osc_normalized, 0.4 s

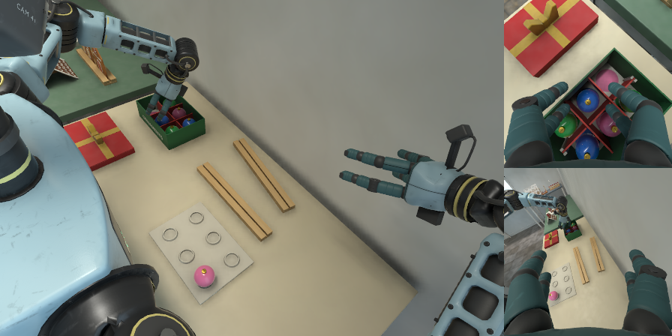R 520 -197 355, 14 88 -46, 91 -29 -30, 112, tips 19 -66 131, 19 66 131, -19 66 131, -19 -66 131. L 421 464 88, -34 34 -88, 71 71 0, 55, tips 19 36 131, 19 -35 131, -19 -35 131, -19 35 131. Base. Camera 103 -323 743, 46 48 -75, 77 -63 7

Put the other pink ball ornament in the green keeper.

[0.000, 0.000, 0.000, 0.000, 0.000, 0.000, -1.00, 0.000, 0.000, 0.000, 0.000, 0.000, 0.000, 0.000, 0.000, 0.000, 0.000, 0.000, 0.000, 0.145, -0.209, 0.165, -0.013, -0.006, -0.055, 0.01, 0.000, 0.000, 0.000, 0.000, 0.000, 0.000, 0.000, 0.000, 0.000, 0.000, 0.007, 0.000, 0.000, 0.000, 0.000]
